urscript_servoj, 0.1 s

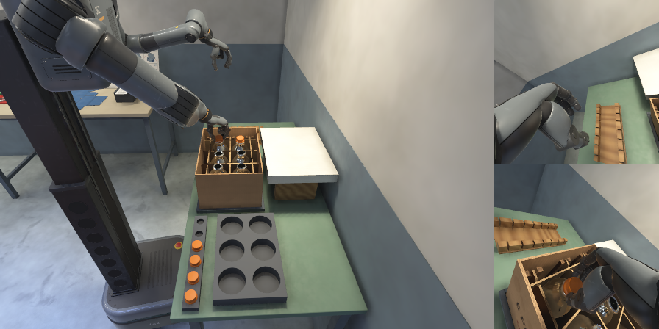R joints 49 4 -103 73 4 -58 99, 425 182 200, 4 1 -100, 93 36 4, 28, tips 17 24 123, 25 68 124, 6 68 125, -14 43 56. L joints -11 50 1 129 23 -80 50, 479 401 453, 1 0 -100, -90 -43 -1, 44, tips 17 -16 124, 26 -77 124, 6 -77 125, -13 -40 66. Torso joints 912. Base. Camera 332 -850 832, 17 77 -61, 98 -21 1
servoj([0.8572, 0.0768, -1.8004, 1.2716, 0.0761, -1.0090, 1.7263]) # right
rq_move(182) # right
set_thumb([0.017, 0.024, 0.123]) # right
set_index([0.025, 0.068, 0.124]) # right
set_middle([0.006, 0.068, 0.125]) # right
set_ring([-0.014, 0.043, 0.056]) # right
servoj([-0.1962, 0.8796, 0.0090, 2.2471, 0.4013, -1.4040, 0.8800]) # left
rq_move(138) # left
set_thumb([0.017, -0.016, 0.124]) # left
set_index([0.026, -0.077, 0.124]) # left
set_middle([0.006, -0.077, 0.125]) # left
set_ring([-0.013, -0.040, 0.066]) # left
set_torso([0.912])
set_base([0.000, 0.000, 0.0000])

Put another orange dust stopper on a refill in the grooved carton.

servoj([0.8592, 0.0725, -1.7989, 1.2688, 0.0884, -1.0130, 1.7162]) # right
rq_move(221) # right
set_thumb([0.018, 0.040, 0.119]) # right
set_index([0.024, 0.059, 0.122]) # right
set_middle([0.006, 0.059, 0.122]) # right
set_ring([-0.013, 0.043, 0.056]) # right
servoj([-0.1971, 0.8795, 0.0089, 2.2473, 0.4007, -1.4033, 0.8802]) # left
rq_move(136) # left
set_index([0.027, -0.077, 0.124]) # left
set_middle([0.006, -0.078, 0.124]) # left
